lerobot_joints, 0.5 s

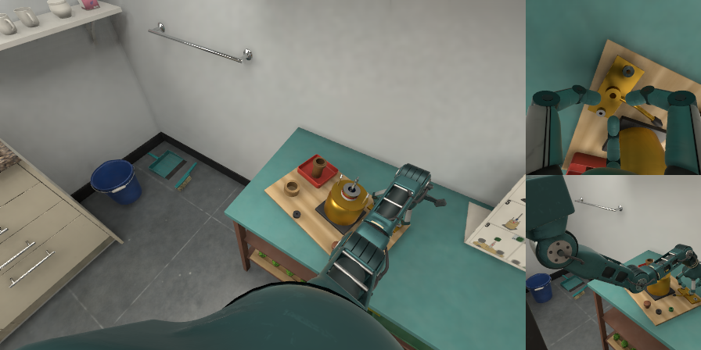R joints 23 43 60 -9 -64 -166, 616 -243 50, 0 0 -100, -81 59 0, 40, tips 0 -28 137, 24 14 136, -24 14 137. Torso joints 650. Base. Camera 100 27 738, 58 22 -78, 35 -93 0
{"j1.pos": 22.8, "j2.pos": 42.6, "j3.pos": 60.2, "j4.pos": -9.3, "j5.pos": -64.0, "j6.pos": -165.6, "grip.pos": 27, "thumb_x.pos": 0.0, "thumb_y.pos": -28.4, "thumb_z.pos": 136.8, "index_x.pos": 24.2, "index_y.pos": 14.0, "index_z.pos": 136.3, "middle_x.pos": -24.3, "middle_y.pos": 14.0, "middle_z.pos": 136.6, "t1.pos": 650.1, "forward.pos": 0.0, "left.pos": 0.0, "turn_left.pos": 0.0}

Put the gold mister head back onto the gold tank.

{"j1.pos": 22.8, "j2.pos": 42.4, "j3.pos": 53.2, "j4.pos": -10.1, "j5.pos": -56.8, "j6.pos": -164.2, "grip.pos": 19, "thumb_x.pos": 0.0, "thumb_y.pos": -22.9, "thumb_z.pos": 136.7, "index_x.pos": 19.7, "index_y.pos": 11.5, "index_z.pos": 136.3, "middle_x.pos": -19.3, "middle_y.pos": 11.5, "middle_z.pos": 136.6, "t1.pos": 650.1, "forward.pos": 0.0, "left.pos": 0.0, "turn_left.pos": 0.0}
